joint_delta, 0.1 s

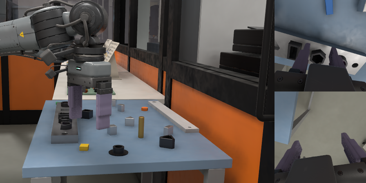R joints -7 -11 32 117 -19 -106 -46, 330 -376 152, 0 0 -100, 51 -86 0, 94. L joints -9 6 -34 103 -3 -92 44, 312 59 65, 0 0 -100, 12 -99 0, 46. Torso joints 587. Base. Camera 290 -1086 333, 20 97 -17, 98 -19 3

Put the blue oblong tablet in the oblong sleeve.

L553462540435531500521488
